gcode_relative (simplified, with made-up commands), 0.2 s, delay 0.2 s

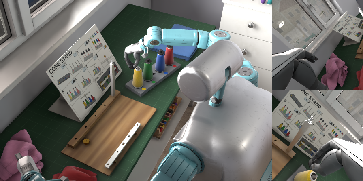R 646 -287 909, 0 1 -100, 100 9 0, 9, tips 15 35 124, 24 58 126, 7 60 125. L 515 459 996, 34 -14 -93, -88 31 -36, 96, tips 15 12 123, 21 -106 124, 4 -106 125. Base. Camera -173 812 2034, 43 -59 -69, -81 -59 0

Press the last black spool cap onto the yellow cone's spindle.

T1 G91 G1 X-3.1 Y-9.6 Z-3.0 A0.2 B-0.1 C0.0 S0.0
